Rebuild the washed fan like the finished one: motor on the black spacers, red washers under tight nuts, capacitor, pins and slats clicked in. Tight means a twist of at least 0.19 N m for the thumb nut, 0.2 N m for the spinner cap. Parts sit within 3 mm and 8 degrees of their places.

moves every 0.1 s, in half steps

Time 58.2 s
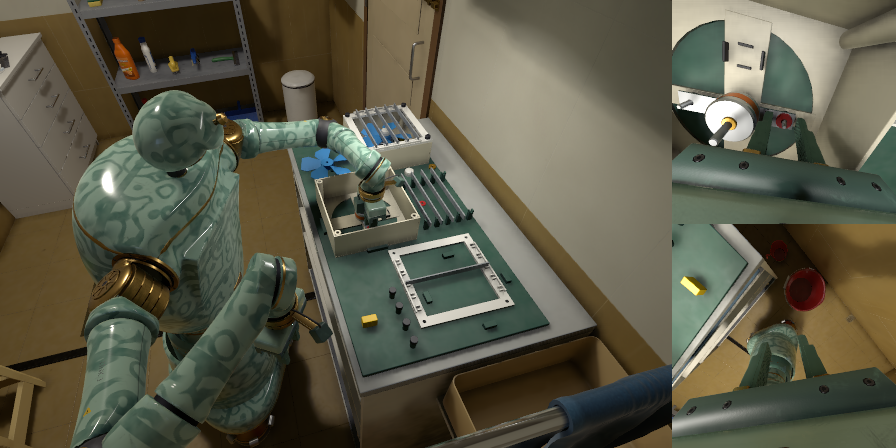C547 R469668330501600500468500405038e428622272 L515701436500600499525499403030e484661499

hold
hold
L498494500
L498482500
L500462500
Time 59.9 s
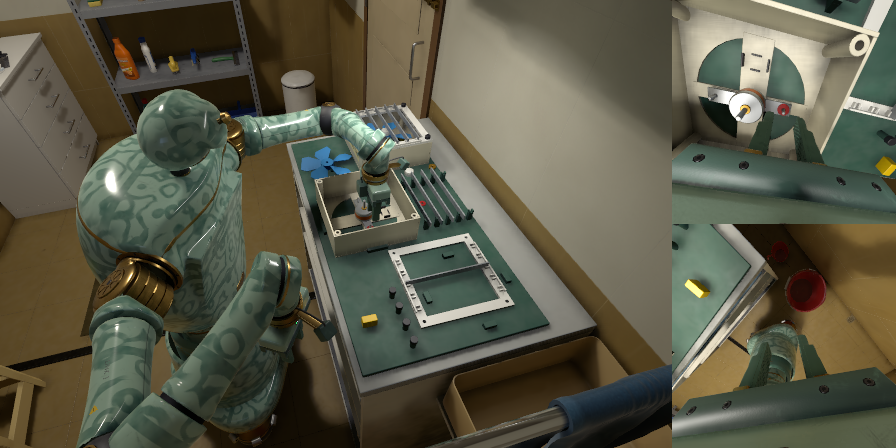C547 R472668331501600500468500405038e430622273 L518687437500600499525499403029e488650500

B518509499
B520509499
B520509500
B518508500
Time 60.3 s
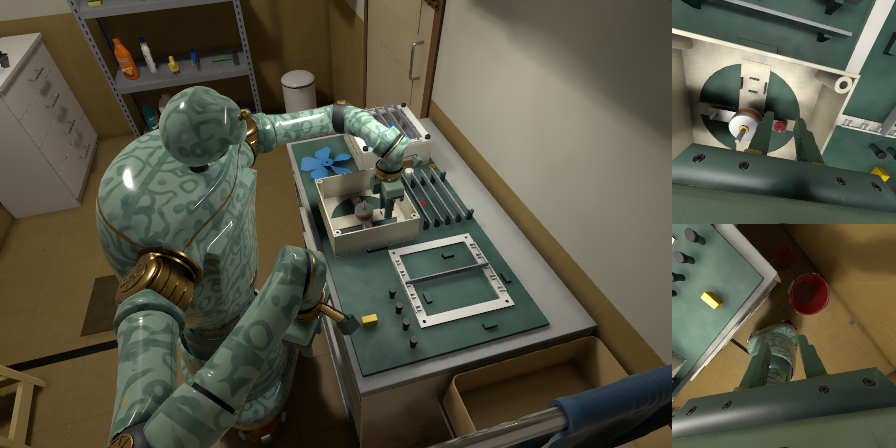C547 R481668334501600500468500405038e438622275 L527687439500600499525499403029e496650503

B514507500
B510505500
hold
hold
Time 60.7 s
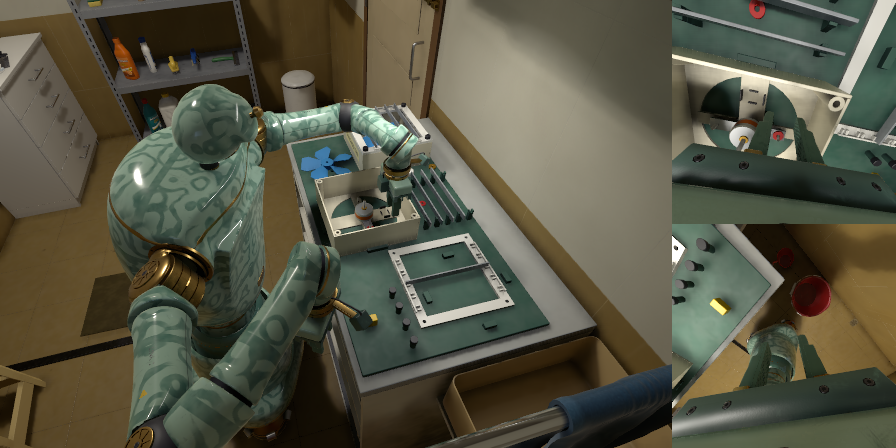C547 R485668335500600500468500405038e443622277 L531687440500600499525499403029e501650504

hold
hold
hold
R498494486500504500500 L503486504500484500500
